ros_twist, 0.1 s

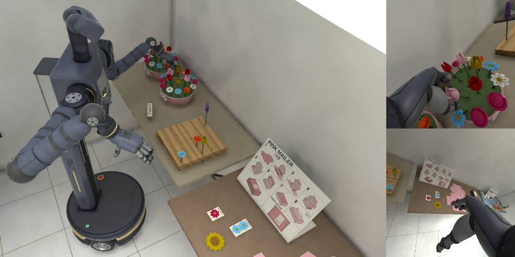R 329 -460 496, 0 0 -100, 100 0 0, 96, tips 15 -12 123, 21 106 124, 4 106 125, -13 107 122, -28 104 102. L 403 573 162, 11 -9 -99, -99 -9 -10, 27, tips 15 -17 124, 15 -76 125, 6 -43 73, -10 -41 64, -22 -39 57. Base. Camera 486 -1147 1321, 4 71 -70, 100 0 7

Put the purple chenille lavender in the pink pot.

right_twist: {linear: {x: 0.000, y: 0.000, z: 0.000}, angular: {x: 0.00, y: 0.00, z: 0.00}}
right_gripper: {position: 0.096}
right_thumb: {thumb_x: 0.000, thumb_y: 0.000, thumb_z: 0.000}
right_index: {index_x: 0.000, index_y: 0.000, index_z: 0.000}
right_middle: {middle_x: 0.000, middle_y: 0.000, middle_z: 0.000}
right_ring: {ring_x: 0.000, ring_y: 0.000, ring_z: 0.000}
right_little: {little_x: 0.000, little_y: 0.000, little_z: 0.000}
left_twist: {linear: {x: -0.010, y: 0.003, z: 0.070}, angular: {x: 0.00, y: 0.00, z: 0.00}}
left_gripper: {position: 0.027}
left_thumb: {thumb_x: 0.000, thumb_y: 0.000, thumb_z: 0.000}
left_index: {index_x: 0.000, index_y: 0.000, index_z: 0.000}
left_middle: {middle_x: 0.000, middle_y: 0.000, middle_z: 0.000}
left_ring: {ring_x: 0.000, ring_y: 0.000, ring_z: 0.014}
left_little: {little_x: 0.000, little_y: 0.000, little_z: 0.000}
cmd_vel: {linear: {x: 0.000, y: 0.000}, angular: {z: 0.00}}
